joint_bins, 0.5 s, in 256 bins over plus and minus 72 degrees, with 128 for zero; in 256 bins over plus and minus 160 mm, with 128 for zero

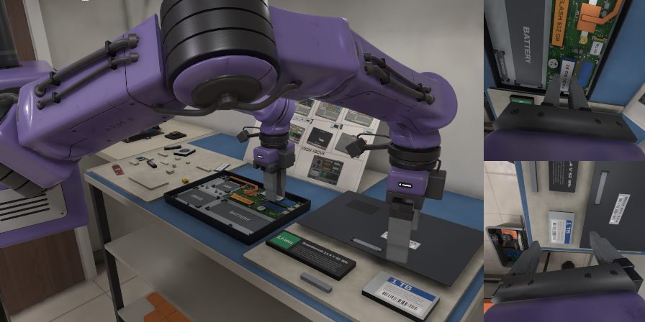R joints 130 50 29 80 98 82 -132, 554 -408 116, 0 0 -100, 87 50 0, 94. L joints 91 -2 78 59 -53 -97 14, 547 -54 54, 0 0 -100, 97 26 0, 20. Torso joints 698. Base. Camera 94 -742 445, 44 83 -35, 87 -48 -4

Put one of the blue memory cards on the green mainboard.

127 127 128 128 128 128 128 255 127 128 127 128 128 129 127 38 128 128 128 128
